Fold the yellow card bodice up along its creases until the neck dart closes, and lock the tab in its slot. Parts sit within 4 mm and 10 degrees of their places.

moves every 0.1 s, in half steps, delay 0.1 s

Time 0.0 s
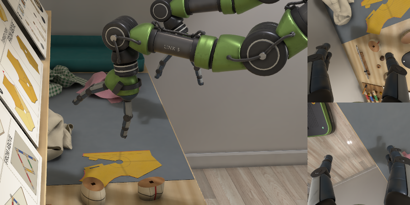C524 R532654651500600500405500533126t500425646i512574647m488574647e592568630 L475646552455588516583548471126t500575645i512426647m488426647e568583520

R505496497 L502498499
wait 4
R506496499
hold
hold
hold
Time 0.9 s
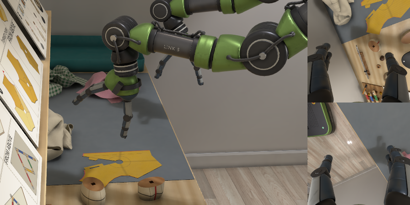C524 R532654651500600500405500533126t500425646i512574647m488574647e592568630 L475646552455588516583548471126t500575645i512426647m488426647e568583520

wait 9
R503498497501502502500t500501500i500499500m500499500 L508498502502498500500t500499500i500501500m500501500
R486502497503506511500t500509500i500491500m500491500 L530502511506492501500t500491500i500509500m500509500
R470506495507514522500t500512500i500488500m500488500 L556506522514482501500t500488500i500512500m500512500
R461506491506520526500t500511499i500489499m500489499 L579508530518476502500t500489500i500511500m500511500
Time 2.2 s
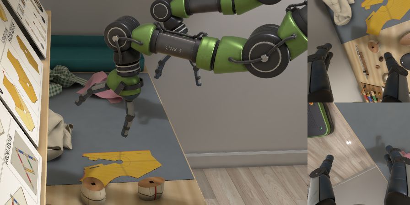C524 R530655651497600501406497535120t500431646i512568647m488568647e592569629 L478646554454587516584549475121t500570646i512432647m488432647e569584520

R463504485506526526500t500510499i500490499m500490499 L588508534520472501500t500489500i500511500m500511500
R468502478503530523500t500511500i500489500m500489500 L592508535521472499500t500489500i500511500m500511500
R476500472500534518500t500512500i500488500m500488500 L592508535521472499500t500489500i500511500m500511500
R486498466497536514500t500512500i500488499m500488499 L593508533521472499500t500489500i500511500m500511500
